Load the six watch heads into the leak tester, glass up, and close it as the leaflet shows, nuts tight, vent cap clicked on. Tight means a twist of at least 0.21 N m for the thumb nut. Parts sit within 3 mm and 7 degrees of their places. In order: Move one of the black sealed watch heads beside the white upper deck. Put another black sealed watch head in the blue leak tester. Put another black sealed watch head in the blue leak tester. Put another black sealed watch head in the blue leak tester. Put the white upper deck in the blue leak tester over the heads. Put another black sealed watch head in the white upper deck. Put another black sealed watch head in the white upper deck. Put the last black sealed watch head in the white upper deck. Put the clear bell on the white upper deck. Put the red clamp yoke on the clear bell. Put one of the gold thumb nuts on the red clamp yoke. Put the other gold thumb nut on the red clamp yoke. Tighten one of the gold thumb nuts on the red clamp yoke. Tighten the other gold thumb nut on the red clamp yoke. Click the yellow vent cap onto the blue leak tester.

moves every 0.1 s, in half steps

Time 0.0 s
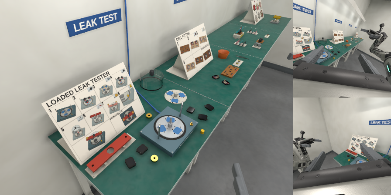C540 R607561358402507483482489598110e700609401 L556578292514507599599492487110e555646232

hold
B503500501
B511500504
B521500507
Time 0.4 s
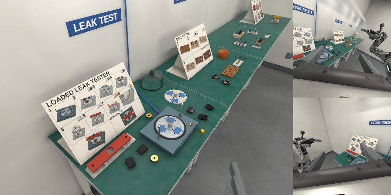C540 R605561360402507482481489598110e698609402 L554578293513507599599492488110e554646233

B532500510
B542501513
B549501517
B555501519
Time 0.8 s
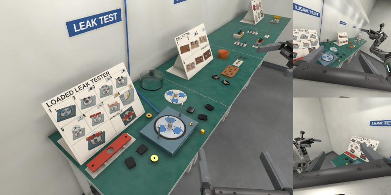C540 R589561369403507478478489597110e680609415 L541578301509507599599492492110e543646240

B561501520
B564501521
B565501522
B565501522
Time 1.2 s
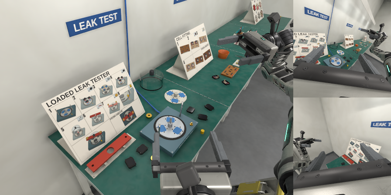C540 R559561385404507471471489595110e650609435 L516578313502507600600492499110e525646251

B563501521
B560501520
B554501518
B547501516
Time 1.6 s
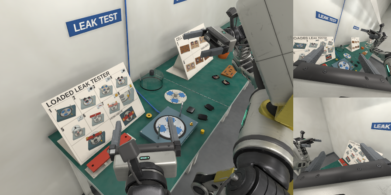C540 R536562395406507466466489593110e620609452 L497578321496507600600491504110e507646261

B539501513
B530501510
B520500506
B509500503
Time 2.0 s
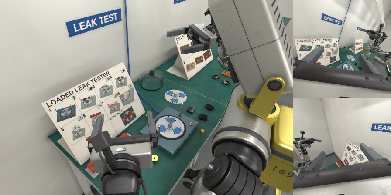C540 R521562400407507463462489592110e604609460 L484578325493507600599491507110e497646266

hold
hold
hold
hold
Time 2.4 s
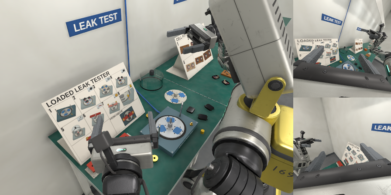C540 R522561400407507463462489592110e603609460 L485578325493507600599492507110e497646266

hold
hold
R495520517501500494488
R490544537502502486466
R485564554503502480500
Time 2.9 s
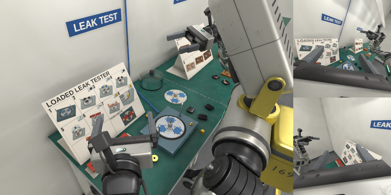C540 R521565403408510463462489592084e607611460 L485578325493507600599492507110e497646266

R478578567504504476492
R477588575505504472500
R479590577505504472500
R477590577507504473500
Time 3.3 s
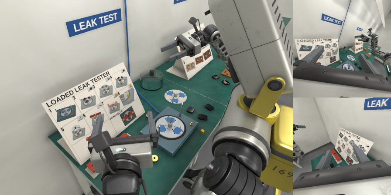C540 R515585420411531467463494593068e615616457 L485578325493507600599492507110e497646266

R475590575507504473500
R473590573505504472500
R469592572505506470500
R462590569507506471500
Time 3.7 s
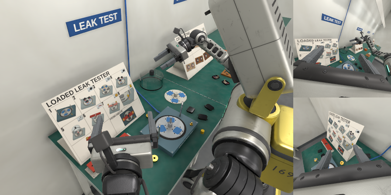C540 R509605437419550471465498594068e614618457 L485578325493507600599492508110e497646266

R459590564507506473500
R453590561507506473500
R449590558507508473500
R446588554509508473500
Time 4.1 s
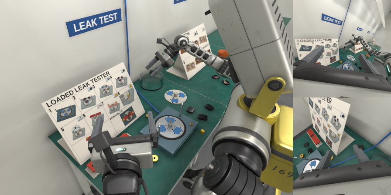C540 R500623449429566476468500595068e601621457 L485578325493507600599492508110e497646266

R443588549509508473500
R439586548508508475500
R437586548508508475500
R437584546509508473500
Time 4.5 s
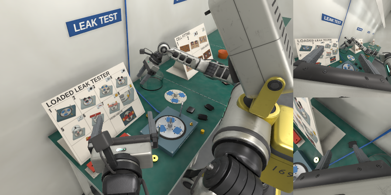C540 R486645461445582484473501596068e583623454 L485578325493507600599492508110e497646266

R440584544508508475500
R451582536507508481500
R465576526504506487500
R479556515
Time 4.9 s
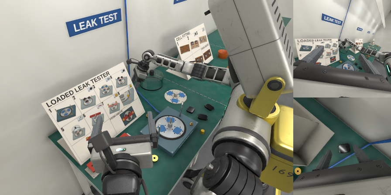C540 R476664469459590489477501597068e565621448 L485578325493507600599492508110e497646266

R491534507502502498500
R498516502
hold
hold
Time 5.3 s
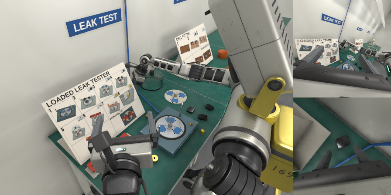C540 R474668470459591491478500598068e563621446 L485578325493507600599492508110e497646266

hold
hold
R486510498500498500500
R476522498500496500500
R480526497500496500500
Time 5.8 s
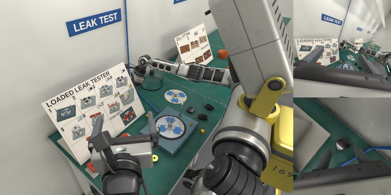C540 R472671469460591490477500597068e560621444 L485578325493507600599492508110e497646266

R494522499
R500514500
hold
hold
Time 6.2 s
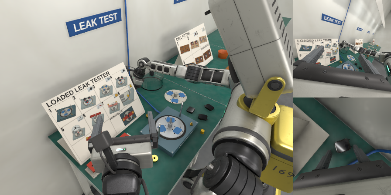C540 R471674469459591490476500597068e558621443 L485578325493507600599492507110e497646266

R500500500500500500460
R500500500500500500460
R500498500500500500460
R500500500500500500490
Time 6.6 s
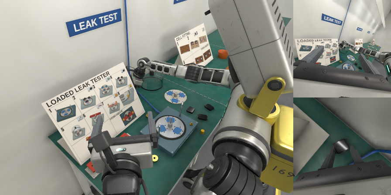C540 R471674469459591490476500597047e558621443 L485578325493507600599492507110e497646266

R500496500500500500490
R504478499500500500490
R515460496500498500500
R538460490500490500500
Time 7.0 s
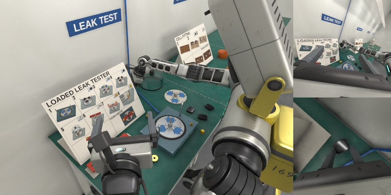C540 R472669469460591490475500597047e561621445 L485578325493507600599492507110e497646266

R562472482500484500500e570522530
R577484479500482500500e580526528
R581490477498480500500
R581492477498480500500
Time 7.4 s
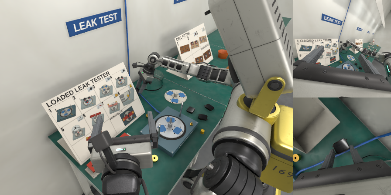C540 R485665465460591486465499594047e578625452 L485578325493507600599492507110e497646266

R581494477498480500500
R581494477498480500500
R579498477498480500500
R566512481498482500500
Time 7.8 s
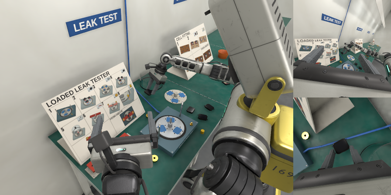C540 R505664460463591479450499586047e595625455 L485578325493507600599492507110e497646266

R553528485498486498500
R530536491
R509536497500498500500
R500532500
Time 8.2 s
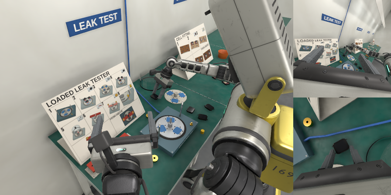C540 R513671458465591476444500583047e602626455 L485578325493507600599492507110e497646266

R500524500
R500514500
R500504502500500500521
hold
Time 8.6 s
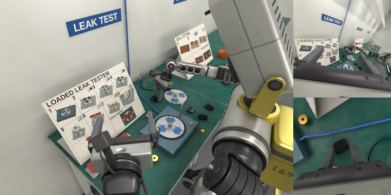C540 R513674458465591476444500583052e602627454 L485578325493507600599492507110e497646266

hold
hold
R500496498
R504480499
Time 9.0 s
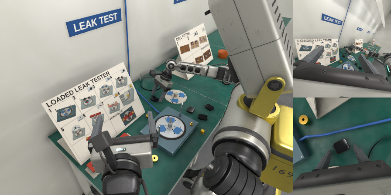C540 R513673457465591476444500583068e602627454 L485578325493507600599492507110e497646266

R511464496502496498500
R537460484505486495497
R564464470507476493500
R581474463510468491492
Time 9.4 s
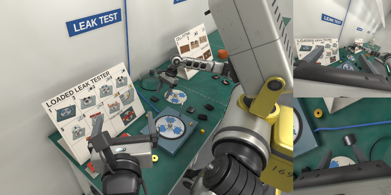C540 R521665454470593477436499577065e608622456 L485578325493507600599492507110e497646266

R588482460510466488490
R581488463508468487500
R568490469506474491500
R548494478503482494500
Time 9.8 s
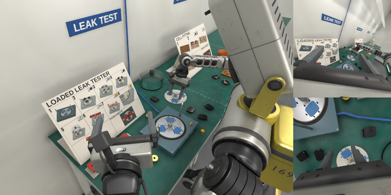C540 R539662446483596478419499559055e620613457 L485578325493507600599492507110e497646266

R529496487503488496500
R513498494
R504498499500498498500
R500500500
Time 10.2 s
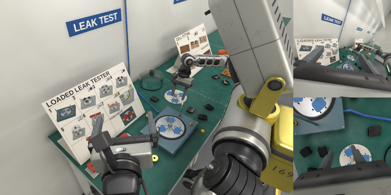C540 R542661445486597479417500556055e622611457 L485578325493507600599492507110e497646266

hold
hold
hold
B495500500
B483500500
